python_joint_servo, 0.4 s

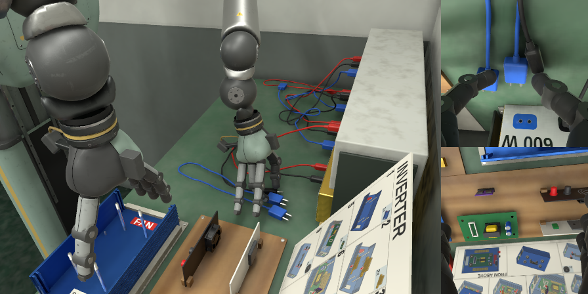R joints 124 50 -125 117 -74 15 62, 473 -282 215, 0 0 -100, 0 100 0, 126, tips 0 -75 145, 23 74 147, 0 74 147, -23 74 147. L joints 90 20 -116 95 -52 -20 64, 577 50 34, 33 -11 -94, 15 99 -6, 35, tips 0 27 144, 23 -101 131, 0 -26 146, -23 -99 132. Torso joints 777. Base. Camera 759 -521 567, -38 73 -57, 91 42 -7
right.servo_j([2.162, 0.875, -2.178, 2.035, -1.288, 0.267, 1.085])
right.gripper.move(0.126)
right.move_thumb(0.000, -0.075, 0.145)
right.move_index(0.023, 0.074, 0.147)
right.move_middle(0.000, 0.074, 0.147)
right.move_ring(-0.023, 0.074, 0.147)
left.servo_j([1.563, 0.351, -2.029, 1.666, -0.905, -0.347, 1.120])
left.gripper.move(0.035)
left.move_thumb(0.000, 0.027, 0.144)
left.move_index(0.023, -0.101, 0.131)
left.move_middle(0.000, -0.026, 0.146)
left.move_ring(-0.023, -0.099, 0.132)
torso.move(0.777)
base.move(0.000, 0.000, 0.000)

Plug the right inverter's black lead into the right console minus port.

right.servo_j([2.162, 0.872, -2.177, 2.032, -1.289, 0.269, 1.084])
left.servo_j([1.559, 0.366, -2.033, 1.672, -0.889, -0.351, 1.109])
left.gripper.move(0.058)
left.move_thumb(0.000, 0.043, 0.145)
left.move_index(0.023, -0.104, 0.128)
left.move_middle(0.000, -0.036, 0.146)
left.move_ring(-0.023, -0.102, 0.129)
